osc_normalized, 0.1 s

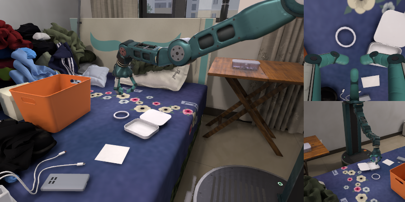R 694 -159 569, 0 -1 -100, -87 50 0, 27, tips 0 -22 136, 19 11 137, -19 11 137. Camera 220 572 903, 36 -84 -40, -92 -40 1

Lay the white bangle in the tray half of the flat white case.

[0.000, 0.000, -0.055, 0.000, 0.000, 0.000, 0.62, 0.000, 0.000, 0.000, 0.000, 0.000, 0.000, 0.000, 0.000, 0.000]
